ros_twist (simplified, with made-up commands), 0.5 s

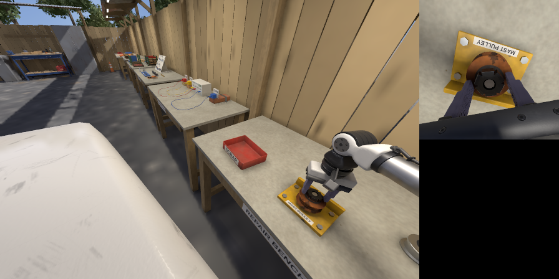R 698 -10 91, 0 -1 -100, -26 97 -1, 56. Base. Camera 233 60 537, 58 56 -59, 69 -72 0

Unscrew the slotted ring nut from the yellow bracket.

twist: {linear: {x: 0.001, y: 0.000, z: 0.000}, angular: {x: -0.01, y: -0.02, z: -2.04}}
gripper: {position: 0.056}
cmd_vel: {linear: {x: 0.000, y: 0.000}, angular: {z: 0.000}}
